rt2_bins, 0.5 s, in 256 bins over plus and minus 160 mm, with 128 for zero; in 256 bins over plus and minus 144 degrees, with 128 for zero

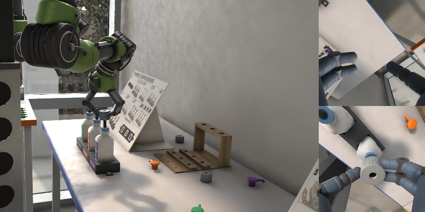R 226 -102 176, 5 -8 -100, 51 -85 10, 27, tips 0 -23 129, 12 22 130, -12 21 130. L 367 385 242, 0 0 -100, -34 94 0, 45, tips 0 32 130, 12 -31 131, -12 -31 131. Base. Camera -479 -1051 464, 69 69 -20, 71 -70 5

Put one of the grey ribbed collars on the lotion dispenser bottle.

0 127 128 118 128 128 128 231 128 128 128 128 128 128 128 128 128 128 128 128 128 128 128 164 128 128 128 128 128 128 128 128 128 128 128 128
